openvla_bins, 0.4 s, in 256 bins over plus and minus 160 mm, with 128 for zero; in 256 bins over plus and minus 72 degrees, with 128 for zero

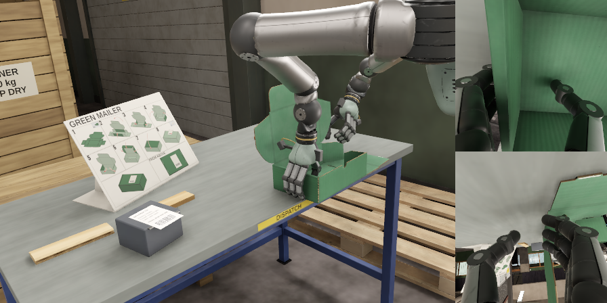R 391 -56 1528, -47 86 -23, 64 15 -75, 32, tips 0 -26 145, 23 24 146, 0 24 146, -23 24 147. L 225 107 1225, 3 93 37, 73 -27 62, 59, tips 0 39 145, 23 -37 146, 0 -38 147, -23 -37 146. Base. Camera 541, -8 -94 -33

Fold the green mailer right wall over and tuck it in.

128 128 128 128 128 128 67 128 128 128 128 128 128 128 128 128 128 128 128 128 128 128 128 128 128 105 128 128 128 128 128 128 128 128 128 128 128 128 128 128 128
